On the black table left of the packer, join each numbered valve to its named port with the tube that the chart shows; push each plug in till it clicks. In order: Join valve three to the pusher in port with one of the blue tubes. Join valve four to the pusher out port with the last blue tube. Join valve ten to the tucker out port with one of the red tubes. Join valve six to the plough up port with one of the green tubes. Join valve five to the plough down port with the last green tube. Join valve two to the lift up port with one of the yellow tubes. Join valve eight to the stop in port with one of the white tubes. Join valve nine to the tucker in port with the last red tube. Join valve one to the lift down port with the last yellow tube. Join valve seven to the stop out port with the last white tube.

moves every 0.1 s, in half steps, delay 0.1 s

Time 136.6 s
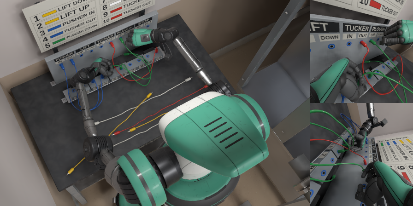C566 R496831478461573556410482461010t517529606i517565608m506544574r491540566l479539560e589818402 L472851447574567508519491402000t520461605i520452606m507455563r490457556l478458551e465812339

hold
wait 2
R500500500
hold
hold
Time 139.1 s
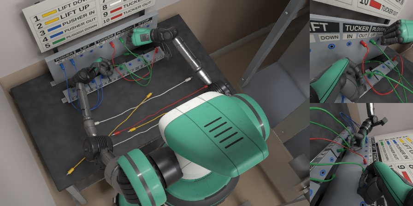C566 R495831479462573556409482462000t518540606i519551608m506544571r490540564l479540557e587817403 L472851447574567508519491402000t520461605i520452606m507455563r490457556l478458551e465812339

R493502512t500502499r500501498
R493502512m500500498r500501498l500501498
R493500512
R494500510
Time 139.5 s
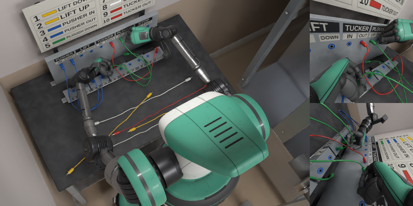C566 R494831481462573556409482462000t518540606i519551608m506544569r490541561l479540555e586815404 L472851447574567508519491402000t520461605i520452606m507455563r490457556l478458551e465812339

hold
hold
Rt500501499
Ri500499499
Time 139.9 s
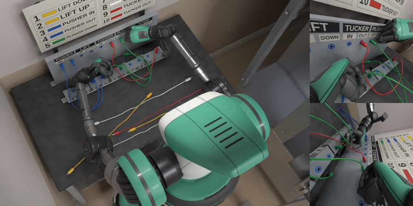C566 R493831482461573556409482462000t517540606i519551608m506544568r490541560l479541555e585815404 L472851447574567508519491402000t520461605i520452606m507455563r490457556l478458551e465812339

hold
Rt500499499i500503499m500500501r500500501l500499501
R501500498t500494501i499509500m500499503r500499503l501498503
R502498497t500490501i498513500m500499504r500498503l500498503
R505496496t500491502i498511501r500499503l500499503
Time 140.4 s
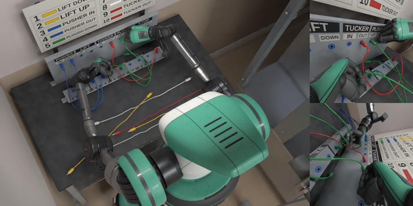C566 R493831482461573556409482462000t517536606i519557607m506543570r490540562l479539557e586815404 L472851447574567508519491402000t520461605i520452606m507455563r490457556l478458551e465812339

R511490490499498497500t500495500m500500502r500500502
R518486481499496495500i500502500m500501502
R532494472497488489500r500501501l500501501
R543506470496480484500r500501501 Li505519484
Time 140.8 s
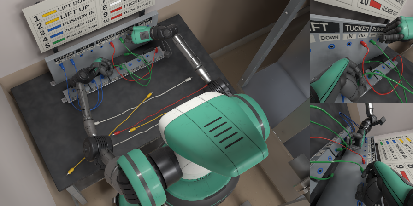C566 R496828479462574556410483461010t517530607i517565608m506543573r490540565l478538559e588816404 L472851447574567508519491402000t520461605i520452606m507455563r490457556l478458551e465812339

R547526474494474483500
R547542479493474480500i500499500
R544548484493474480500
R542548487495476481500
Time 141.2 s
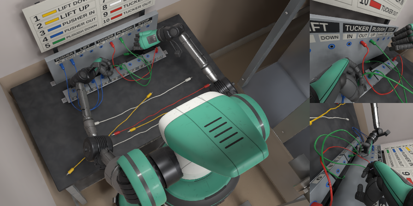C566 R507835472464581546417495445010t517529607i518565608m506543574r490541566l478539559e595815405 L472851447574567508519491402000t520461605i520452606m507455563r490457556l478458551e465812339

R537540489495484488500
R530534492497492494500
R516520496
hold
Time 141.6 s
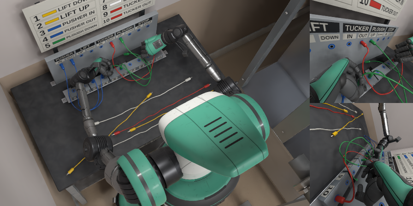C566 R514843470466585541423500436010t517529607i518565608m506543574r490541566l478539559e599815405 L472851447574567508519491402000t520461605i520452606m507455563r490457556l478458551e465812339

hold
hold
hold
Rt500501500
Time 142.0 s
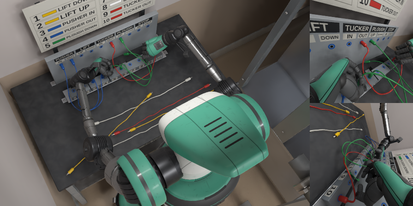C566 R514843470466585541423500436010t517529607i518565608m506543574r490541566l478539559e599815405 L472851447574567508519491402000t520461605i520452606m507455563r490457556l478458551e465812339

R502510497502502501500
R506528482508506507500
R507540472511508509500
R501540470t501500500e517532459
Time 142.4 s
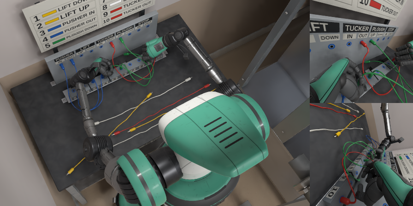C566 R515846468465583543422500438009t517530607i518565608m506543574r490541566l478539559e601818402 L472851447574567508519491402000t520461605i520452606m507455563r490457556l478458551e465812339

R491536476e501522475
R486530485t501499500
R491524492
R495518497
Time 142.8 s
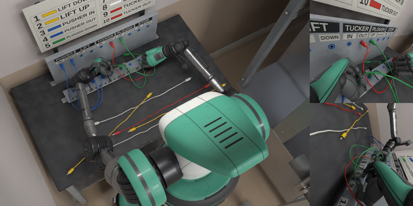C566 R514853463465581547420500440009t518530606i518565608m506543574r490541566l478539559e603823396 L472851447574567508519491402000t520461605i520452606m507455563r490457556l478458551e465812339

R498512499
hold
R499506502
R499504502t500502500i500498500
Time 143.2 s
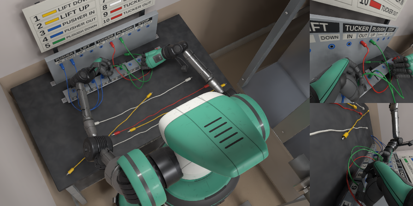C566 R513855463464581547420500440009t517530606i518565608m506543574r490541566l478539559e603823396 L472851447574567508519491402000t520461605i520452606m507455563r490457556l478458551e465812339

Rt500504501i500495500
hold
Ri501495500
Rt501502501i501495500
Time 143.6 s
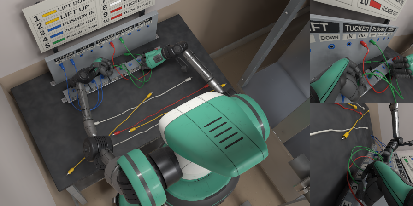C566 R514856463464581547420500440004t517533606i518561608m506543574r490541566l478539559e603823395 L472851447574567508519491402000t520461605i520452606m507455563r490457556l478458551e465812339

Ri501495500
Rt500502500i500495500
Rt500502500i500495499
Rt500502500i500495499
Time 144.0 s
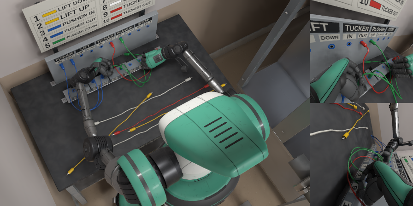C566 R514856463464581547420500440000t517536606i519554608m506543574r490541566l478539559e603823395 L472851447574567508519491402000t520461605i520452606m507455563r490457556l478458551e465812339

Rt500503501i501495499
Ri501496499
Rt500504500i501496499
Rt500504500
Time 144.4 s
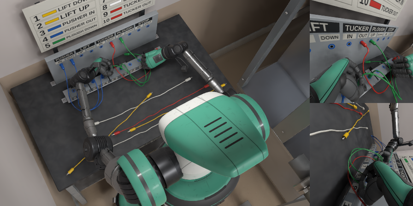C566 R514856463464581547420500440000t517538606i520550608m506543574r490541566l478539559e603823395 L472851447574567508519491402000t520461605i520452606m507455563r490457556l478458551e465812339

R499496502t500504500
R499488502t500505500
R501480498
R503474495t501506499i500497498
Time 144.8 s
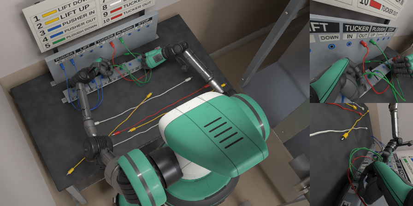C566 R514854462464581547420500440000t517540607i520550609m506544574r490541566l478539559e603823396 L472851447574567508519491402000t520461606i520452606m507455563r490457556l478458551e465812339

R505470491t501506499
R506470490t501507499
R504480493t501507495i501493495
Rt503515489i503486489m500500497r500500497l501500498
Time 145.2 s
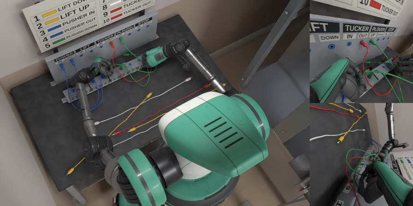C566 R515848460464581547420500440000t517541609i519552609m506544574r490541566l478539559e605823396 L472851447574567508519491402000t520461606i520452606m507455563r490457556l478458551e465812339

Rt504522482i505479482
Rt505524480i506477480m500500497r500500497l501500497 Lt502477484
R499500502t502512492i502490493m500500497r500500497l501500497
Rt502507495i502494495m500500497
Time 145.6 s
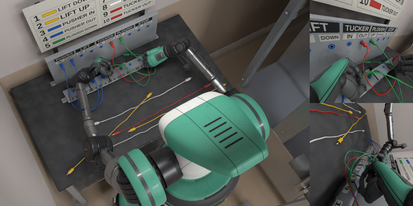C566 R515847460464581547420500439000t517543607i519551608m507544571r490540563l479539557e606823396 L472851447574567508519491402000t520461606i520452606m507455563r490457556l478458551e465812339

Rt501505495i501495496m500500497r500500497l500500498
Ri500496496m500500497r500500497l500500498
R499500502t501503497i498498498m500500497l500500498
Rt501501499i500500499m500500497r500501497l500501498
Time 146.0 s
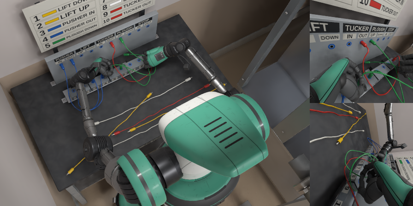C566 R515847460464581547420500439000t516542606i521551607m507544567r491540560l479539554e606823396 L472851447574567508519491402000t520461606i520452606m507455563r490457556l478458551e465812339

Rm500501498r499501499
Rm500501500r499502500l500501500
R497496505500494500500t500499499i500501500m500500502r500501501
R494488515500484500500t500493501i499506501m500499505r500500503l500500503
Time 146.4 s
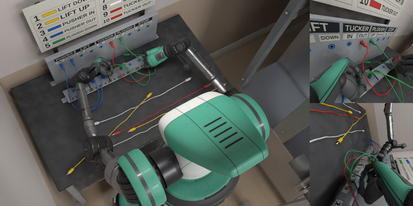C566 R515847460464581546421500439000t517541606i520553607m507545565r490542558l479541553e606823396 L472851447574567508519491402000t520461606i520452606m507455563r490457556l478458551e465812339

R492486521500476500500t500487500i499512501m500499507r500499504l500499503
R494490522500470500500t500487502i498513501m500500507
R494498522500466500500t500491501r500498504l501498503
R494502522500464500500t500497500i498503500l501499503
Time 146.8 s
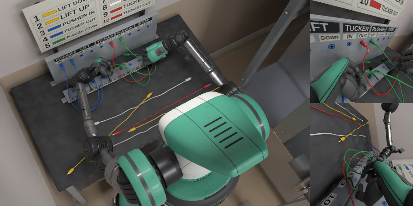C566 R513844464456581539434500425011t517529607i519565608m507544573r490541562l478540556e601818402 L472851447574567508519491402000t520461606i520452606m507455563r490457556l478458551e465812339

R493506519500464500500r500499503
R493508519500464500500t500501499
R493518519500470500500i500499500r500501501l500500501
R493532519500480500500r500501501
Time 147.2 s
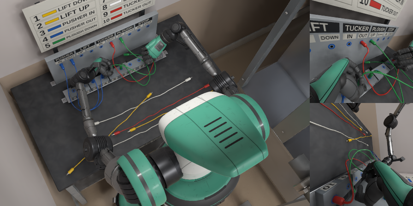C566 R512846468447580526456500410013t517527606i517567608m507544574r490539565l479539559e592810409 L472851447574567508519491402000t520461606i520452606m507455563r490457556l478458551e465812339

R495540513501490498500
R498540508t501501500i500499499
R500530504
hold
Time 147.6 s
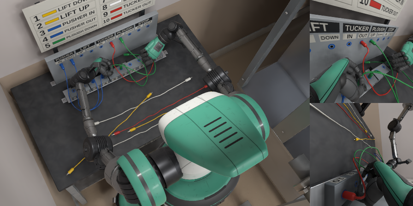C566 R511854470445580523462501407011t517528606i517565608m507544574r490540566l479539559e585805412 L472851447574567508519491402000t520461606i520452606m507455563r490457556l478458551e465812339

hold
hold
Rt500504500i500495500
hold
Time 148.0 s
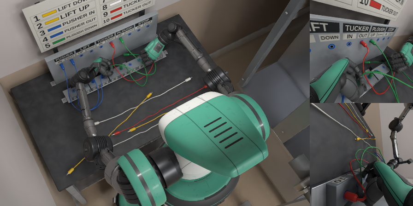C566 R511854470446581524462502408011t517529606i518565607m507544574r490540566l479539559e585805412 L472851447574567508519491402000t520461606i520452606m507455563r490457556l478458551e465812339

hold
Rt500502500i500495500
Rt500502500
Ri500495500
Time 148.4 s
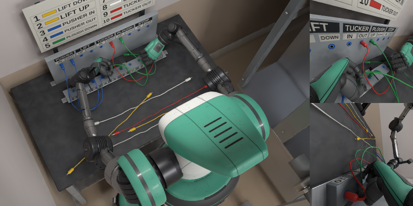C566 R511855470446581524462502408003t517533606i518559608m507544574r490540566l479539559e585805412 L472851447574567508519491402000t520461606i520452606m507455563r490457556l478458551e465812339

Rt500503500i500495500
Rt500503500i500495500
Rt501503500i501495500
Rt501503500i501495499
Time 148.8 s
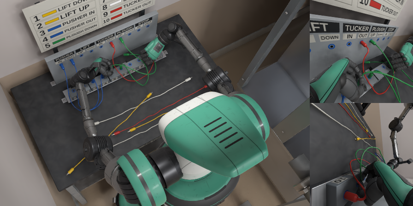C566 R511854470446581524462502408000t517536606i519553608m507544574r490540566l479539559e585805412 L472851447574567508519491402000t520461606i520452606m507455563r490457556l478458551e465812339

Rt501503500i501495499
Rt500504500
Rt500505499i500499499
Rt501505497i501495497
